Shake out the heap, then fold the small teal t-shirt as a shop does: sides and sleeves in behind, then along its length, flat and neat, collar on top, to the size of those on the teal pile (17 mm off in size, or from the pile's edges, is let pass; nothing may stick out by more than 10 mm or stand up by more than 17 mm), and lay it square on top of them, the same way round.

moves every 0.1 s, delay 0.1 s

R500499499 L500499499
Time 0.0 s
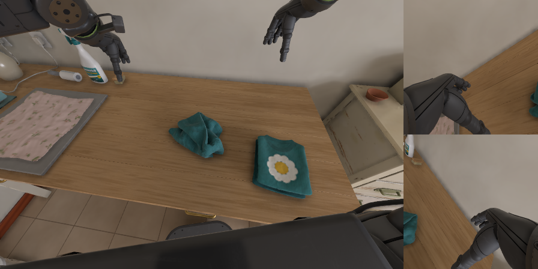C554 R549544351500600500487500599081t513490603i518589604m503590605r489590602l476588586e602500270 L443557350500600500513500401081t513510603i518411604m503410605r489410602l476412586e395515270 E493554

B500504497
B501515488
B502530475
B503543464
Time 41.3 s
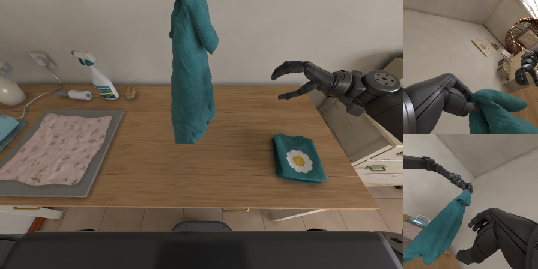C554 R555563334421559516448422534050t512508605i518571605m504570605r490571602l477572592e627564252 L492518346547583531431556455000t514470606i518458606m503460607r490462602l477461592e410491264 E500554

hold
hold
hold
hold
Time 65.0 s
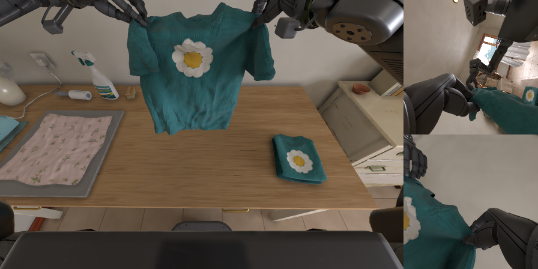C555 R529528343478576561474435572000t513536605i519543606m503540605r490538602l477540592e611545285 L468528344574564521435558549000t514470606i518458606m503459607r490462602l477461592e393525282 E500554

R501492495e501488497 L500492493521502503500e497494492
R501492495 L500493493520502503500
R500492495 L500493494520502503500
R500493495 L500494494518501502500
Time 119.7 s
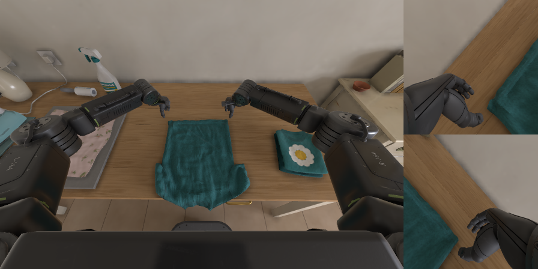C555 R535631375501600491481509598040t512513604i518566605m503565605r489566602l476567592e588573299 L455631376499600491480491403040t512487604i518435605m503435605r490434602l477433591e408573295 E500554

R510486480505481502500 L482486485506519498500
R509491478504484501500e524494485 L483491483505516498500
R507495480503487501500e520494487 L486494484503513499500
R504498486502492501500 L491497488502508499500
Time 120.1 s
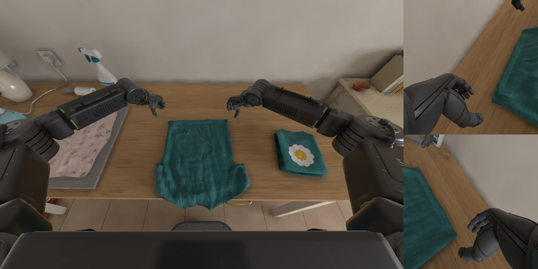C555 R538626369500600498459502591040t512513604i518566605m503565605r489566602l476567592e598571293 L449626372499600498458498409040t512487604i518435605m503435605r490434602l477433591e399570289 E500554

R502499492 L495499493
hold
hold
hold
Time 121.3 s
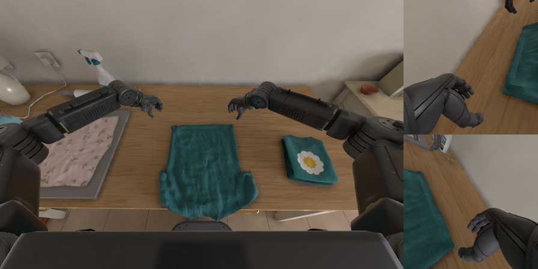C555 R540626365500600499453501588040t512513604i518566605m503565605r489566602l476567592e603569288 L447627368501600499452499412040t512487604i518435605m503435605r490434602l477433591e397570284 E500554

hold
R501500499
hold
hold
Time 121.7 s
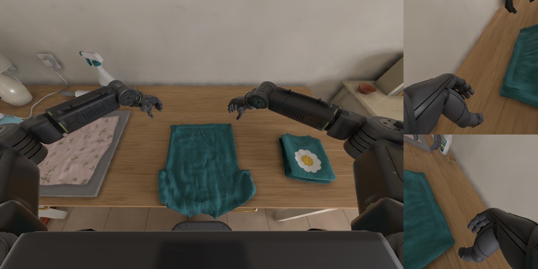C554 R539625367499600500453500588040t512513604i518566605m503565605r489566602l476567592e601570292 L446625370500600500452500412040t512487604i518435605m503435605r490434602l477433591e395570287 E500554

hold
hold
hold
hold
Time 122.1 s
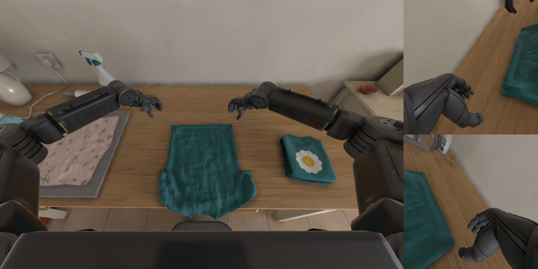C555 R539625366499600500453500588040t512513604i518566605m503565605r489566602l476567592e601569291 L447625369500600500452500412040t512487604i518435605m503435605r490434602l477433591e395570286 E500554

hold
hold
R493499495500497500500t500502500i500498500m500499500r500498500l500499500 L498499494500501500500t500501500i500498500m500498500r500499500l500498500
R485499490500495500500t500504500r500497500l500498500 L496499489500502500500t500505500i500495500m500495500r500495500l500495500
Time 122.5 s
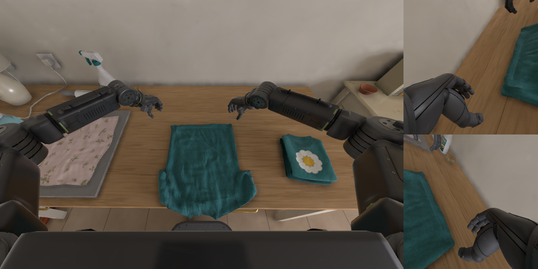C555 R539625366499600499453500588039t512513604i518566605m503565605r489566602l476567592e601569291 L447625369500600500452500412040t512487604i518435605m503435605r490434602l477433591e395570286 E500554

R477499486500492500500t501511499i499495500m500498500 L493499485500503500500
R473499484500491500500t500502500i500499500m500500501 L491499482500504500500l500497500
R469499482500489500500t500497500m500499500 L490499480500505500500
R467500479500488500500i500501500m500499500 L489499478500506500500
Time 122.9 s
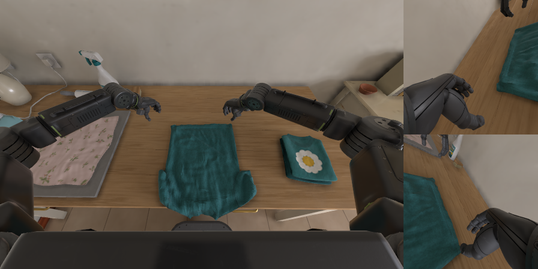C555 R533625363500600499447500585030t513520604i517562605m503564605r489564602l476565592e600570292 L445625365500600500449500414049t512491604i518430605m503430605r489429602l477428591e392569284 E500554

R464500477500486500500 L488500476500506500500
R461500475500485500500 L487500474500506500500
R459499473500484500500 L486500472500506500500
R457499471500484500500e484501510 L485499471500507500500
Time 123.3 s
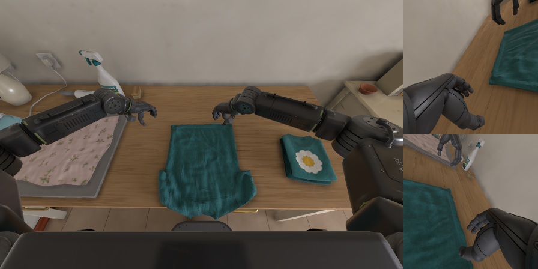C555 R520625355500600500433500574035t513515604i518563605m503563605r489563602l476565592e597571294 L440625357500600500443500418049t512492604i518430605m503430605r489429602l477427591e387568277 E500554

R456499469500483500500e482501511 L485499469500508500500
R455499467500482501500e479502512 L485499468500508500500
R454500466500481501500e478505511 L484499467500508500500
R455499465500481501500e475504512 L484500467499508500500
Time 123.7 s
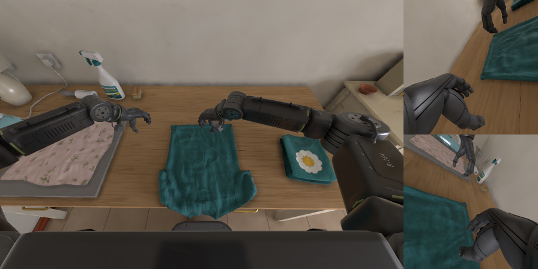C555 R505625345500600500420500559035t513515604i518563605m503563605r489563602l476565592e591572298 L435625347500600501436501423049t512492604i518430605m503430605r489429602l477427591e382566269 E500554

R455499464501481500500e473504512 L484500467499508500500
R456500464500482500500e472502512 L484499467499508500500
R457501464500483500500e471503511 L484499467500508500500
R458502464500484500500e470506509 L484499468500508500500
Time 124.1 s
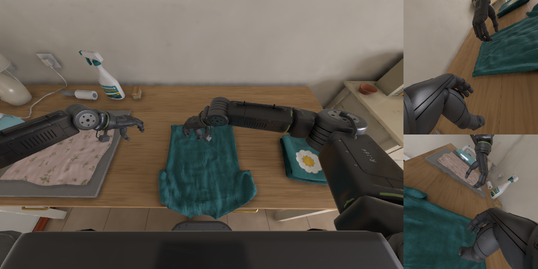C555 R490625334500600500409500541035t513515604i518563605m503563605r489563602l476565592e583573302 L429625336500600500429500429049t512492604i518430605m503430605r489429602l477427591e377563260 E500554

R460504463500485500500e470508507 L485500469500507500500
R462507464500486501500e470509506 L486499469499507500500
R464510465500487501500 L487500470499507500500
R467512466500487501500 L487499472500507500500
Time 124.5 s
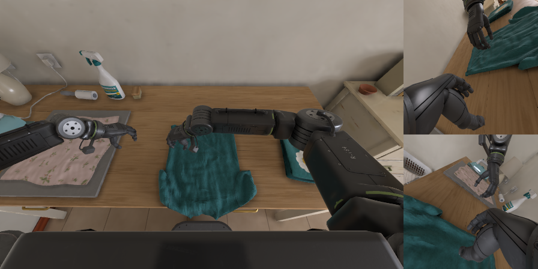C555 R476627322500600500403500524035t513515604i518563605m503563605r489563602l476565592e573575305 L424625326500600500424500436049t512492604i518430605m503430605r489429602l477427591e374559251 E500554

R470512467500488500500 L488499474500506500500
R472512469500489500500 L488499476500506500500
R475511472500490500500 L490499478500505500500
R477511474500491501500 L491499480500505500500
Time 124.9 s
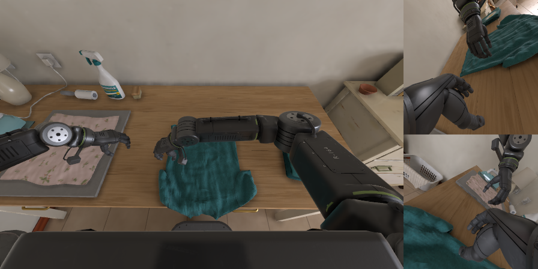C554 R465631312501600500401501511035t513515604i518563605m503563605r489563602l476565592e564578305 L420625318500600501419500441049t512492604i518430605m503430605r489429602l477427591e372555243 E500554

R481510477500492501500 L492499482499504500500
R484508481500493501500 L493500484499504500500
R490505487
R495503493 L499499494
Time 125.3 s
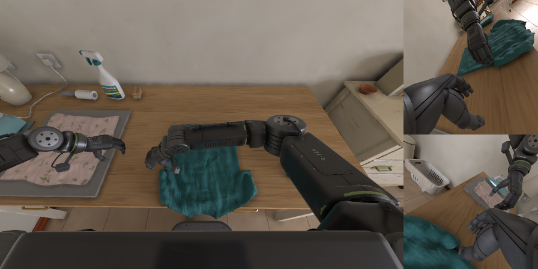C554 R459635304500600500400500501035t513515604i518563605m503563605r489563602l476565592e557581305 L417625312500600500416500445049t512492604i518430605m503430605r489429602l477427591e372552239 E500554

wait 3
R501499499
hold
R502499499
hold
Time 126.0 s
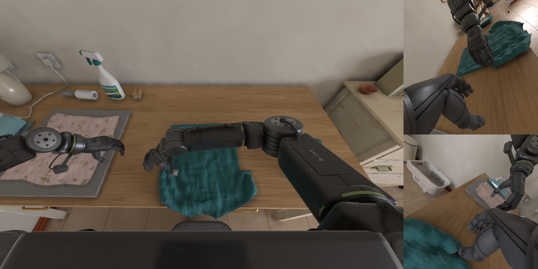C554 R458635303500600500400500500035t513515604i518563605m503563605r489563602l476565592e555582305 L417625311500600500416500446049t512492604i518430605m503430605r489429602l477427591e372551238 E500554

hold
hold
R501499499
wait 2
R500503500
R500509500
R499515501
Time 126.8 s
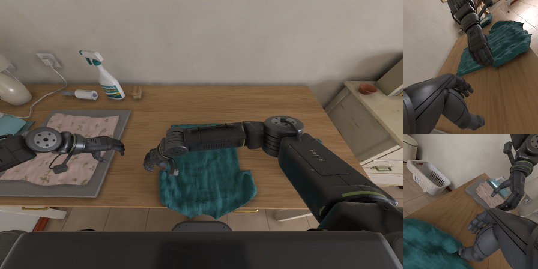C554 R458635304500600500400500500035t513515604i518563605m503563605r489563602l476565592e555582305 L417625311500600500416500446049t512492604i518430605m503430605r489429602l477427591e372551238 E500554

R498518502
R498520503
R498521503
R498519502
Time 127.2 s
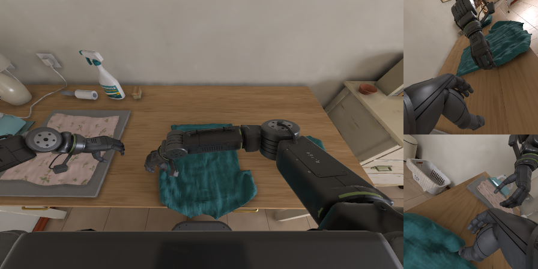C554 R457640304500600500400500500035t513515604i518563605m503563605r489563602l476565592e554585303 L417625311500600500416500446049t512492604i518430605m503430605r489429602l477427591e372551238 E500554

R498515501
R500510500
hold
hold
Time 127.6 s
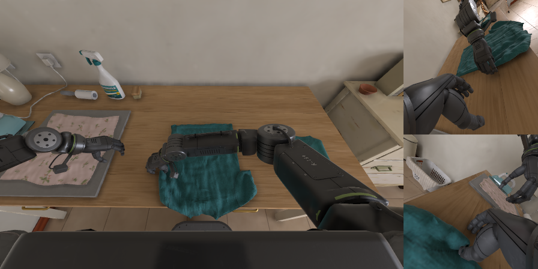C554 R456646305500600500400500500035t513515604i518563605m503563605r489563602l476565592e553587302 L417625311500600500416500446049t512492604i518430605m503430605r489429602l477427591e372551238 E500554

hold
R501499499500499499500
R500500499
R500501499t500500501
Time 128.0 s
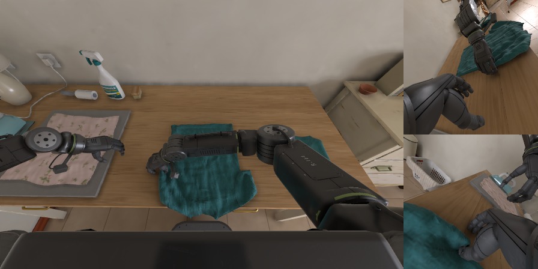C554 R457647305500600500400500500035t513515604i518563605m503563605r489563602l476565592e553588302 L417625311500600500416500446049t512492604i518430605m503430605r489429602l477427591e372551238 E500554

hold
hold
R501501500
R501502500t500501500
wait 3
R501501499t500506500i500495500m500495500r500495500l501495500
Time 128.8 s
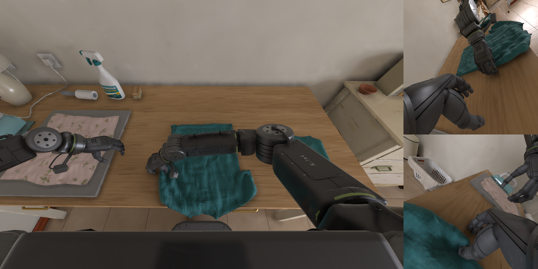C554 R456647306501600500400501500035t513515605i518563605m503563605r489563602l476565592e552587302 L417625312500600500416500446049t512492604i518430605m503430605r489429602l477427591e372551238 E500554

hold
Ri500495500m500495500r500494500l500495500
Rt500506499i500495500m500495500r500494500l500496500
Rt500507499i500495500m500495500r500494500l500495500
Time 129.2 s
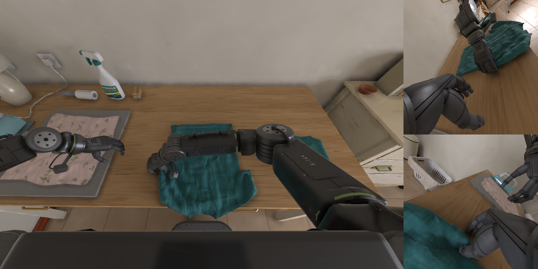C554 R456647305501600500400501500027t513518605i518558605m503558605r489557602l477560592e552587302 L417625312500600500416500446049t512492604i518430605m503430605r489429602l477427591e372551238 E500554

Ri500495500m500495500r500494500l500495500
Rt500505500i500495500m500495500r500494500l500495500
Rt500504500i500495500m500495500r500494500l500495500
Rt500505500i500494500m500495500r500494500l500494500
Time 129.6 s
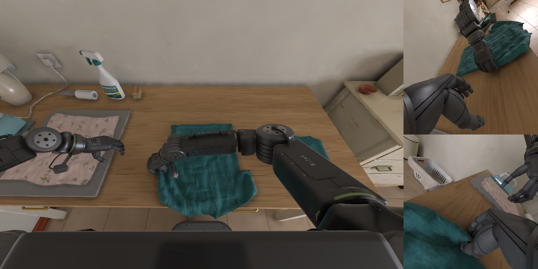C554 R456647305501600500400501500016t513523604i517552605m503552605r489551602l477554592e552587302 L417625312500600500416500446049t512492604i518430605m503430605r489429602l477427591e372551238 E500554

Rt500506500i500494500m500495500r500494500l500494500
Rt500506500i500494500m500495500r501494500l500494500
Rt500507500i500494500m500495500r501494500l500494500
Rt500507500i500493499m500494500r500495499l500494500
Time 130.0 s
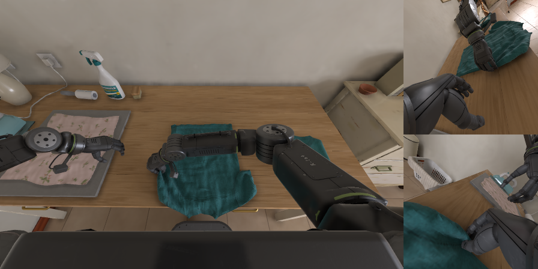C554 R456647305501600500400501500006t512527605i518545606m503546606r489543603l476547592e552587302 L417625312500600500416500446049t512492604i518430605m503430605r489429602l477427591e372551238 E500554

Rt500508499i500494498m500494500l501495500
Rt501511497i500495498m500498499
Rt503525490i498488495m501494496
Rt505537481i497481490m501491494
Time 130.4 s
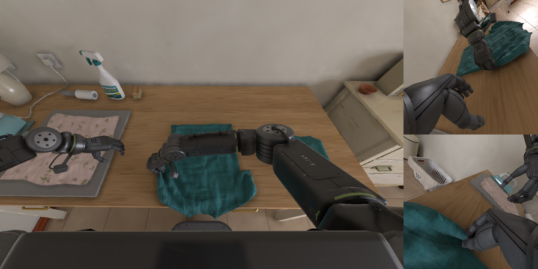C554 R456647306501600500400501500000t512529606i519542605m503542606r489538602l477540592e552587302 L417625312500600500416500446049t512492604i518430605m503430605r489429602l477427591e372551238 E500554

Rt506540477i495479488m501488493
Ri495480489
hold
Ri496479488
Ri496478488
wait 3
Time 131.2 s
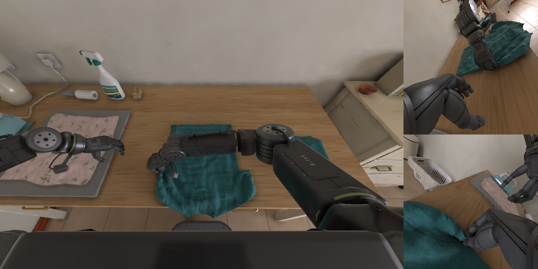C554 R456647305501600500400501500000t511533605i519541605m503542606r489538602l477540592e552587302 L417625312500600500416500446049t512492604i518430605m503430605r489429602l477427591e372551238 E500554

hold
R502494500 L502500498500501500500
R503486499 L504501497500502501500
R504478499 L507501495500504501500
R506473499500500501500 L509501493500505500500
R508474498500500504500 L510501492501505500500
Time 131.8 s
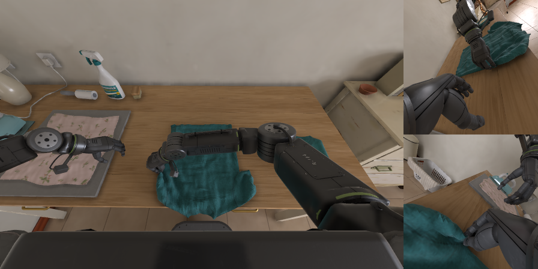C554 R457645305501600500400501500000t511533605i519541605m503542606r489538602l477540592e553586303 L417626311500600500415500447049t512492604i518430605m503430605r489429602l477427591e372552238 E500554

R510475498500501507500 L511502492500505500500
R512478498500501510500 L511502491500506500500
R513481498500500512500 L512502491500507500500
R514483498500500513500 L512502491500507500500
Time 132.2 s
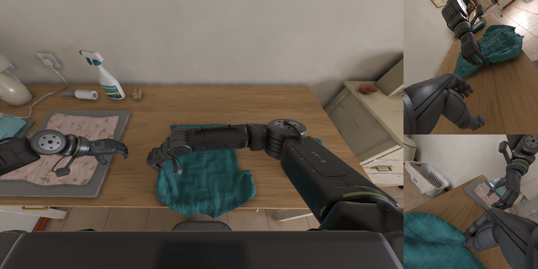C554 R460636305494600500400494500000t511533605i519541605m503542606r489538602l477540592e559584304 L421626309500600500412500453049t512492604i518430605m503430605r489429602l477427591e372552238 E500554

R514486497500500513500 L512502491500506501500
R514489497500500512500 L511502492500505501500
R513492497500500511500 L510502492500505500500
R512495497500500509500 L509501493500505500500
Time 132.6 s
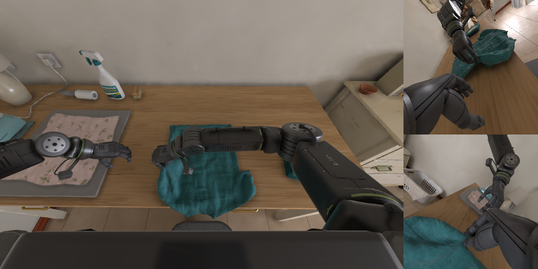C554 R463631305480598500402480500000t511533605i519541605m503542606r489538602l477540592e569586301 L424627306499600500409500459049t512492604i518430605m503430605r489429602l477427591e372552239 E500554

R511497497500500508500 L507501494500504500500
L505500496
L503500498
hold
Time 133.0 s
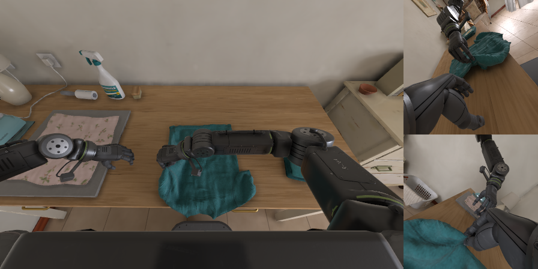C554 R466629304471596500404471500000t511533605i519541605m503542606r489538602l477540592e575587299 L426628304499600500407500464049t512492604i518430605m503430605r489429602l477427591e372553239 E500554

R501500499
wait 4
L502499499
hold
hold
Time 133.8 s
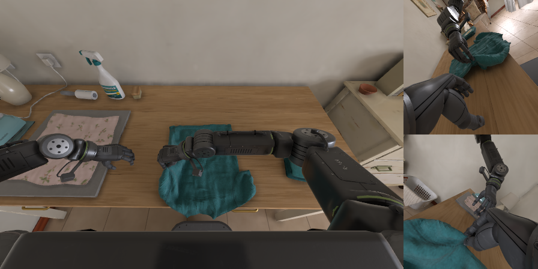C554 R467629304470595500405470500000t511533605i519541605m503542606r489538602l477540592e576587299 L427628304499600500407500464049t512492604i518430605m503430605r489429602l477427591e372553239 E500554

hold
R505499498500500503500 L503500498501501499500
R509499497500500505500 L506501496501502497500
R514499497500500508500e519499493 L510503494502503495500
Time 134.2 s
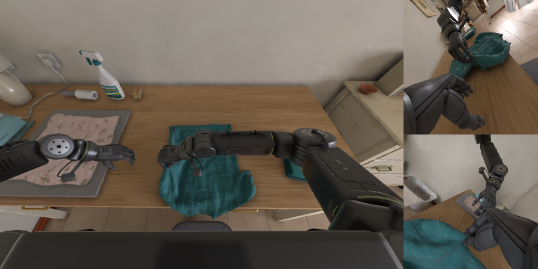C554 R467629304469595500405469500000t511533605i519541605m503542606r489538602l477540592e576587298 L427628304500600501407500464049t512492604i518430605m503430605r489429602l477427591e372553239 E500554

R517499496500500510500e522498491 L512504493502503493500
R519499496500500512500 L514504492502504492500
R520499495500500513500 L514504491502504492500
R520498494500499513500 L514505491503504492500
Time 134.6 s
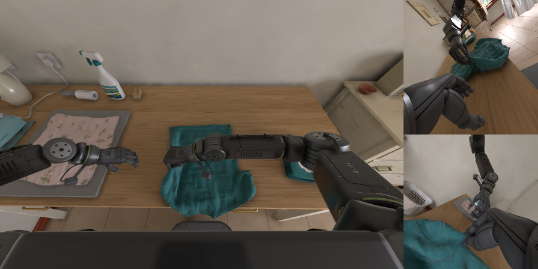C554 R472629303458591500409458500000t511533605i519541605m503542606r489538602l477540592e583587295 L431630302508600502406508468049t512492604i518430605m503430605r489429602l477427591e372553240 E500554

R519498496500500512500e521489495 L513505492503504492500
R517499498500501510500e519501488 L512504493503503493500
R514499498500501508500e516515480 L510503494502503494500
R509499498500500506500e511516482
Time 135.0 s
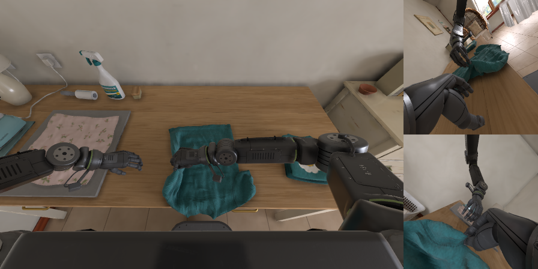C554 R478629302447584500416447501000t511533605i519541605m503542606r489538602l477540592e591585293 L435631300517598505405518473049t512492604i518430605m503430605r489429602l477427591e372554240 E500554

R505499497t507536478e505510489
Re501504496
hold
hold
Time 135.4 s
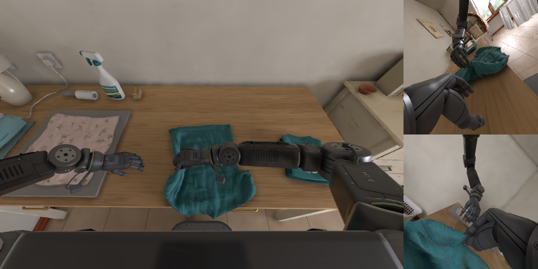C554 R479629302443582500418443500000t511533605i519541605m503542606r489538602l477540592e593589288 L436632299519598505406520474049t512492604i518430605m503430605r489429602l477427591e372555240 E500554

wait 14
Le500501500
Le500501500
L502499499e501516490
R501499499 Le502530481
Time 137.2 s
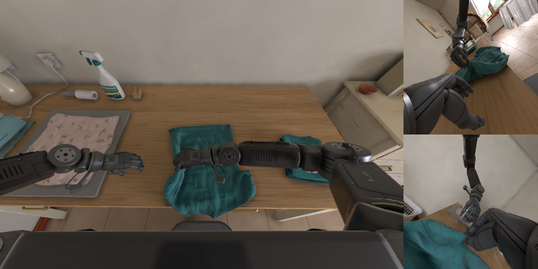C554 R479628302443582500418443500000t511533605i519541605m503542606r489538602l477540592e593589288 L436632299519598505406520474049t512492604i518430605m503430605r489429602l477427591e372555240 E500554

Le505546471
Le510564459
Lt500496500i500504500m500503500r500504500l500504500e515573449
L481500497499491501500t500494500i500503500m500501500r500505500l500505500
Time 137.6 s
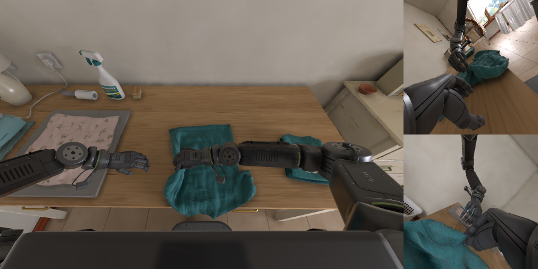C555 R479628302443582500418443500000t511533605i519541605m503542606r489538602l477540592e593589288 L443631300522597504404522481049t512492604i518430605m503430605r489429602l477428591e372561241 E500554

L475501496497487502500t501482498i499509500m500504500
L483501496495487500500t500498500i500501500m500501500
L496500499495490497500t501488498i500507499m500506499
L501500501495490496500t500507501i500498500m500501500
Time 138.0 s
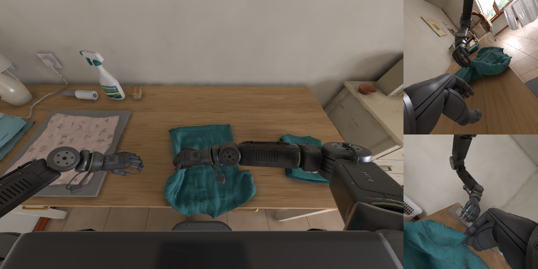C554 R479628302443582500418443500000t511533605i519541605m503542606r489538602l477540592e594589289 L437632299521598504407521470033t513480604i517437605m503433605r490434602l477432591e376576228 E500554

L502500501495490496500
L502500499494489495500
L502500499493488495500
L502501499493487494500
